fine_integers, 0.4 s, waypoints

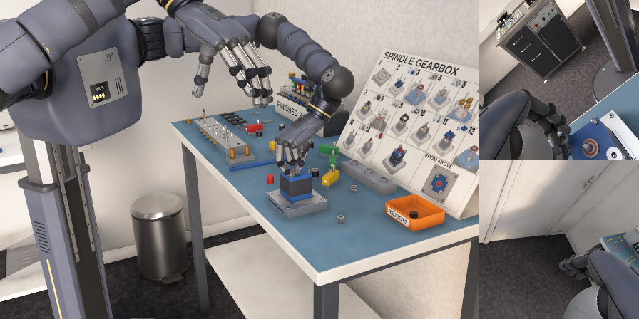R 561 -183 383, 0 0 -100, 100 0 0, 96, tips 15 -12 123, 21 106 124, 4 106 125, -13 107 122, -28 104 102. L 506 162 107, 0 -1 -100, 66 75 0, 4, tips 14 -37 124, 24 -60 126, 6 -52 123, -10 -43 56, -22 -42 51. Base. Camera 939 -806 575, -47 80 -38, 87 49 -5
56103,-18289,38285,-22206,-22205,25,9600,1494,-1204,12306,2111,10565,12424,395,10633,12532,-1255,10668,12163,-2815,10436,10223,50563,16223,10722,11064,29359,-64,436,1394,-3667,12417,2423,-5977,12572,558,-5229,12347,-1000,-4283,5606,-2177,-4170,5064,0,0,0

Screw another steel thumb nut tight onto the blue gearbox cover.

55945,-18302,38343,-22210,-22209,1,9600,1492,-1200,12307,2113,10562,12425,393,10631,12533,-1256,10666,12164,-2815,10434,10224,50314,16181,10742,22676,21816,11,0,1279,-4692,12062,2236,-4969,12175,658,-5430,12450,-1020,-4261,5581,-2139,-4171,5059,-6,-18,3
